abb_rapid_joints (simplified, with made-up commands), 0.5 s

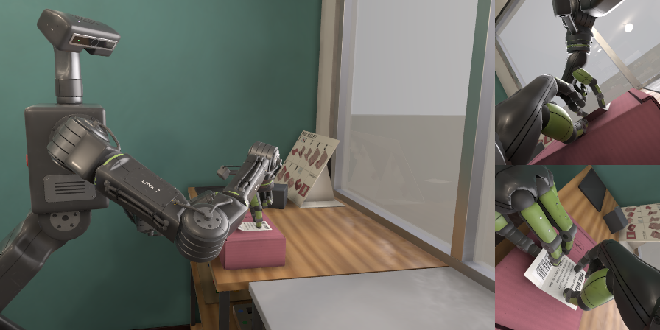R joints 52 38 -43 102 78 -79 -36, 486 -123 94, 15 -2 -99, 16 99 1, 20, tips 18 21 124, 15 70 126, 6 44 74, -10 40 66, -22 39 59. L joints 32 5 -87 108 117 85 -104, 415 -111 103, 86 -11 -50, -49 9 -87, 20, tips 15 -30 123, 24 -65 126, 7 -65 125, -10 -40 62, -21 -39 56. Torso joints 349. Base. Camera 51 -1145 444, 36 92 -17, 93 -36 2
T_ROB_R: MoveAbsJ [51.6,38.2,-43.0,101.9,78.0,-78.7,-36.4], v10, fine, tool0;
T_ROB_R: g_MoveTo 20.5;
T_ROB_R: Set_thumb [17.5,21.1,124.4];
T_ROB_R: Set_index [15.4,69.7,126.0];
T_ROB_R: Set_middle [6.1,43.5,74.1];
T_ROB_R: Set_ring [-10.0,40.0,65.9];
T_ROB_R: Set_little [-21.5,39.3,59.5];
T_ROB_L: MoveAbsJ [32.1,4.5,-86.6,108.3,116.9,84.9,-104.0], v10, fine, tool0;
T_ROB_L: g_MoveTo 19.7;
T_ROB_L: Set_thumb [14.9,-29.8,123.1];
T_ROB_L: Set_index [24.0,-64.5,125.6];
T_ROB_L: Set_middle [6.7,-64.6,124.9];
T_ROB_L: Set_ring [-9.7,-40.4,62.2];
T_ROB_L: Set_little [-21.5,-38.9,56.4];
Set_torso [349.3];
Set_base [0.0,0.0,0.0];

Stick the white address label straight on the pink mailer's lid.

T_ROB_R: MoveAbsJ [51.3,38.2,-43.1,101.5,77.8,-78.5,-36.7], v10, fine, tool0;
T_ROB_R: g_MoveTo 21.3;
T_ROB_R: Set_thumb [14.5,21.1,124.4];
T_ROB_R: Set_index [14.7,71.3,125.0];
T_ROB_R: Set_middle [6.3,43.5,73.9];
T_ROB_R: Set_ring [-10.0,40.4,65.7];
T_ROB_R: Set_little [-21.2,39.5,59.3];
T_ROB_L: MoveAbsJ [32.4,17.7,-85.7,124.6,120.3,85.4,-106.9], v200, fine, tool0;
T_ROB_L: g_MoveTo 27.3;
T_ROB_L: Set_thumb [13.9,-22.3,124.4];
T_ROB_L: Set_middle [6.6,-64.7,124.9];
T_ROB_L: Set_ring [-9.7,-40.8,65.5];
T_ROB_L: Set_little [-21.2,-39.3,59.8];
Set_torso [350.3];
Set_base [-0.1,-0.1,0.0];
